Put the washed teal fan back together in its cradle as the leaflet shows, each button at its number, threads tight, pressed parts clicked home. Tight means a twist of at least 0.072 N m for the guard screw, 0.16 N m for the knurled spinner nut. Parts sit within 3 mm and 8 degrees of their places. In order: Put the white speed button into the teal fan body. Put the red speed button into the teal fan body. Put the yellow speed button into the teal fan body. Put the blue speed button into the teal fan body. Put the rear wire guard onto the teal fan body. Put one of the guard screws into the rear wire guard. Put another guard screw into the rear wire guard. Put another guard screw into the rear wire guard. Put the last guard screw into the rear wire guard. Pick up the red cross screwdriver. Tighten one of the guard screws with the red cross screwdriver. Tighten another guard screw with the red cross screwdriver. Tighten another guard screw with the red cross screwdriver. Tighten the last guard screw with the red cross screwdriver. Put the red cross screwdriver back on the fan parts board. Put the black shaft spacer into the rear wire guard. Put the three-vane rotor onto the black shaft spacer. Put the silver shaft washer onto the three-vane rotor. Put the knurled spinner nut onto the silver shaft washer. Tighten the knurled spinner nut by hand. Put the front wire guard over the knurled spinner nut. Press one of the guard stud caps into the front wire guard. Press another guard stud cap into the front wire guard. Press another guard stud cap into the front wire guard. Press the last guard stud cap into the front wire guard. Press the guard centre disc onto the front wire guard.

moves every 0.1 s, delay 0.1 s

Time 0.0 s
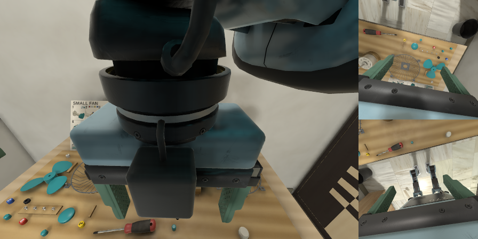C530 R499544270500600500600500497110e574503280 L394549298500600500400500503110e367504227 E502530

hold
R509504502
R524511504
R538517507
R548521509e549519496
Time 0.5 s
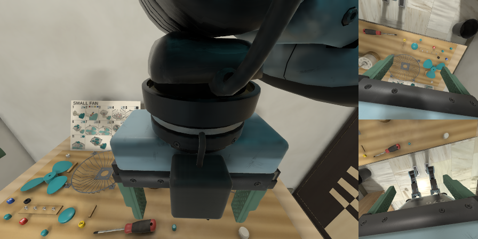C530 R506547271500600500600500497110e579505280 L394549298500600500400500503110e367504227 E502530

R553523509500501500500
R554523509
R554524510
R555525510e552527476
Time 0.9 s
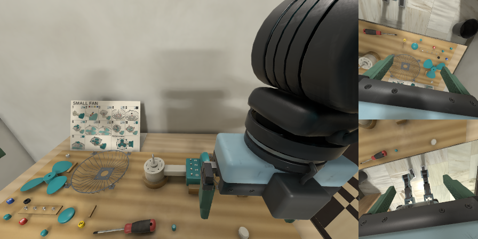C530 R528557275500600500600500496110e601516277 L394549298500600501400500503110e367504227 E502530

R555524510
R555524509500501500500
R555524509
R555524510e540527457
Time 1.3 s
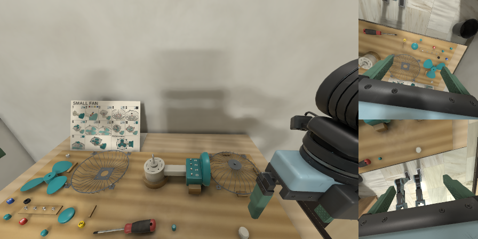C530 R552568278499600500600501495110e623529264 L394549298500600501400500503110e367504227 E502530

R554524510e534521454
R553523509
R549521509501501499500
R543519508
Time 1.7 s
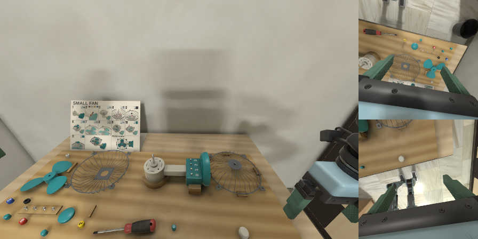C530 R573577281499600499600501495110e638539245 L394549298500600500400500503110e367504227 E502530

R535516507
R528512505
R518508503
hold
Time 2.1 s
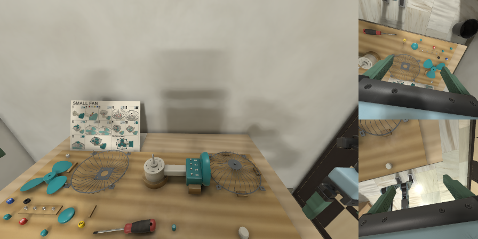C530 R589584284500600500600500494110e643544232 L394549298500600500400500503110e367504227 E502530

hold
hold
hold
E500503
E499521
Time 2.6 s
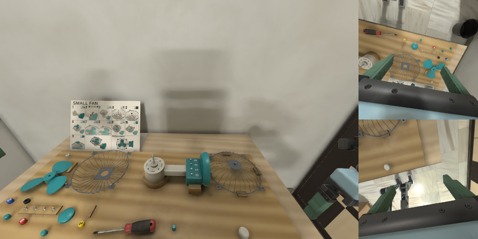C530 R590585284500600500600500494110e643545231 L394549298500600500400500503110e367504227 E502530

E497550
E495578
E494589
E495577
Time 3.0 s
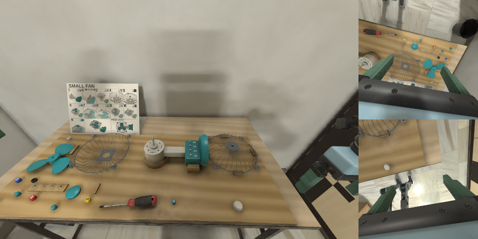C539 R590581286500600500600500495110e643541233 L394545299500600500400500502110e367501227 E501539

hold
hold
hold
hold
